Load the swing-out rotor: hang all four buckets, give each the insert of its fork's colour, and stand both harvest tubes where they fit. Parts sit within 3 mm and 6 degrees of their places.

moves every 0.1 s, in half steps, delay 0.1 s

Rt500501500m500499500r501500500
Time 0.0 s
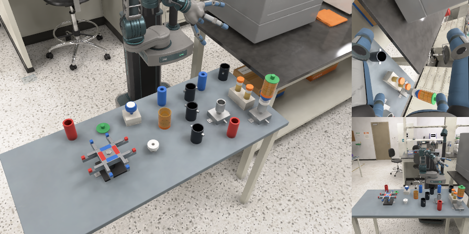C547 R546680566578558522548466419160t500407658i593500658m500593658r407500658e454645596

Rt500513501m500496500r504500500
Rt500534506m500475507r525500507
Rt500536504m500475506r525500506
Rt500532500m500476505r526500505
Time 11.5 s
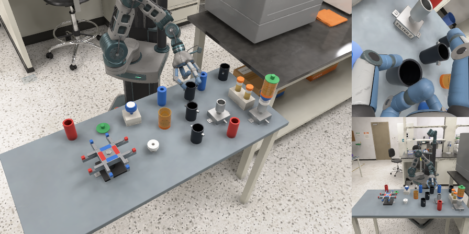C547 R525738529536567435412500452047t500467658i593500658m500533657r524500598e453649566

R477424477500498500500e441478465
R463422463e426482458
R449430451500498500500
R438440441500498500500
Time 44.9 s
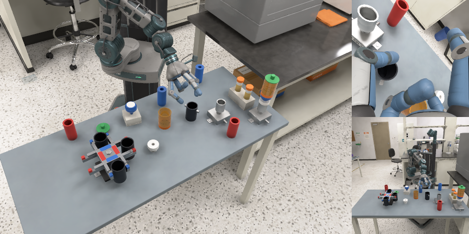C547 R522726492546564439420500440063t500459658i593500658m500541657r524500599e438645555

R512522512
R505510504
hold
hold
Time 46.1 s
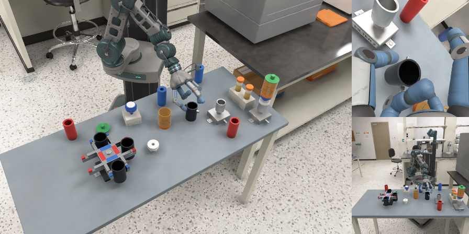C547 R526741496547564440421500439063t500459658i593500658m500541657r524500599e451648553

R500500500
hold
hold
Rt500508500m500492500
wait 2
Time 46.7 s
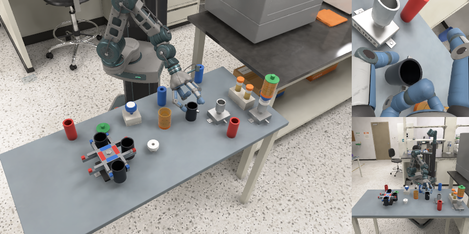C547 R525742496547564440421501439059t500461658i593500658m500539657r524500599e451648553

hold
Rt500503500m500496500
Rt500504499m500495500
Rt500505499m500493500
Rt500506498m500492499
Rm500491498
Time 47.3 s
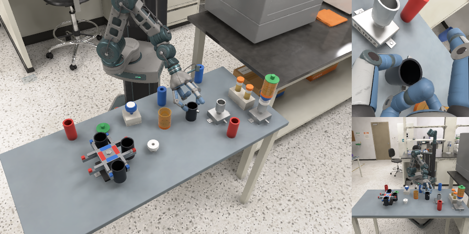C547 R525742496547564440421501439048t500467658i593500658m500534659r524500599e451648553

Rt500506497m500491496
hold
hold
hold
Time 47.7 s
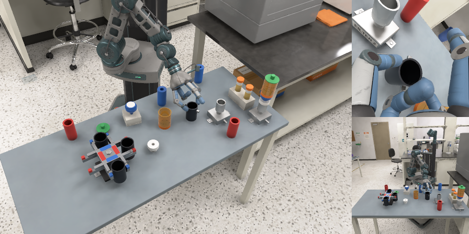C547 R525742496547564440421500439047t500467657i593500658m500533658r524500599e451648553

R500482500
R498462499
R495442496
R490430492
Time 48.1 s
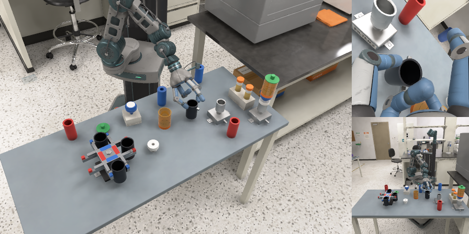C547 R525737496547564440421500439047t500467657i593500658m500533658r524500599e448647554

R479420483500504500500
R465416470500506500500
R449422455500508500500
R438432446500508500500
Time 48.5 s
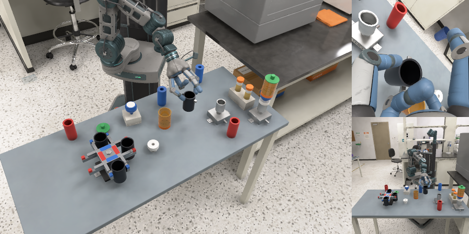C547 R520720491545564438419500441047t500467657i593500658m500533658r524500599e435645556

R430446440500508500500
R423458435500510500500
R420468432500510500500
R421474430500510500500
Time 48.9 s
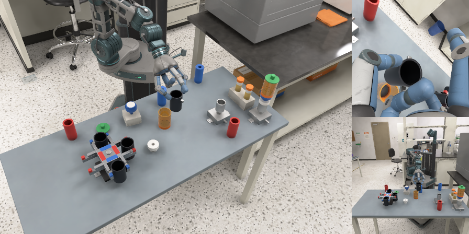C547 R504710478541564436415500447047t500467657i593500658m500533658r524500599e424644559

R419482429498512499500
R417488429498512499500
R417490429500512500500
R416494430500512500500
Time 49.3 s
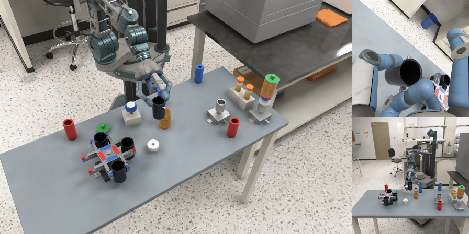C547 R487706463536564432411500453047t500467657i593500658m500533658r524500599e420644561

R416498430500512500500
R416500430498512499500
R417500429498510499500
R419500429500510500500e489510463
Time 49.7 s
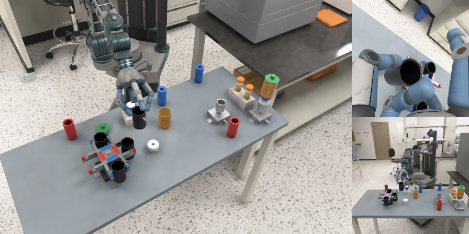C547 R469706448530564429408500461047t500467657i593500658m500533658r524500599e420645557

R417502429500512500500
R416504430498510499500
R418506431498508499500
R418506431500510500500
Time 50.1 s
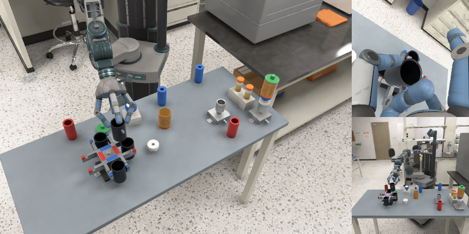C547 R452707432525564428405501468047t500467657i593500658m500533658r524500599e418647548

R420508432500508500500
R427512435498506499500
R434516444498506499500
R447518456
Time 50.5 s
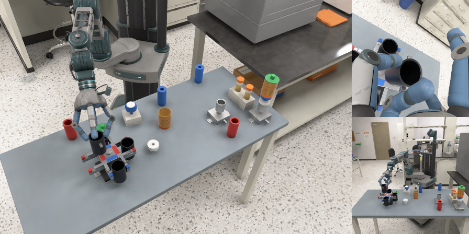C547 R435709418521564427404501473047t500467657i593500658m500533658r524500599e414652537

R465522470
R477524482500502500500
R489516491
hold
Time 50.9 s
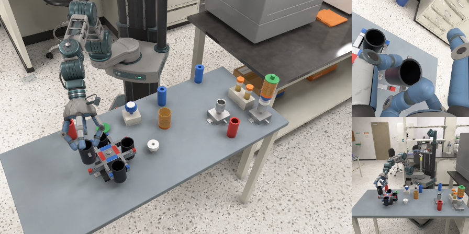C547 R428714412520565426403501475047t500467657i593500658m500533658r524500599e412655530

hold
hold
hold
R500506504
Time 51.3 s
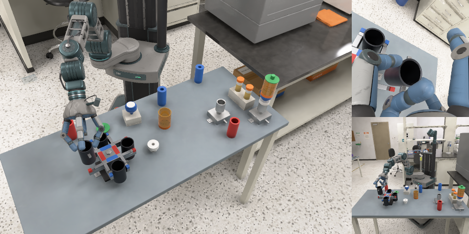C547 R428714412520564426403501475047t500467657i593500658m500533658r524500599e412656530

R500512506
R498520504
R499526502
R502532501
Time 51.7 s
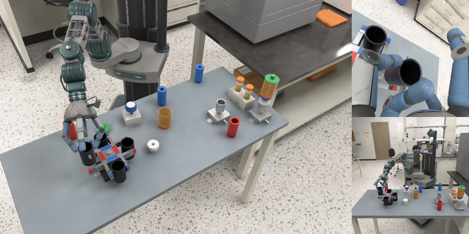C547 R428717413520564426403501475047t500467657i593500658m500533658r524500599e412656530

R502534501499500502500
R500538500499502502500
R500540500499502502500
R500538500499502502500
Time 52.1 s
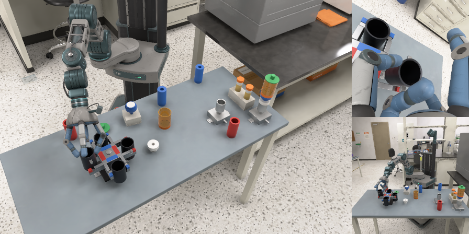C547 R428725413519564426403500475047t500467657i593500658m500533658r524500599e412657528

R500532500
R502528501
R502522501
R500518500
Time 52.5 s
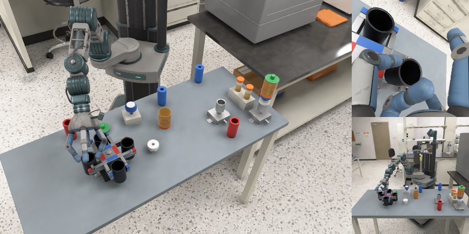C547 R428732413518564426403499476047t500467657i593500658m500533658r524500599e413659526

R500514500
R500508500
hold
hold
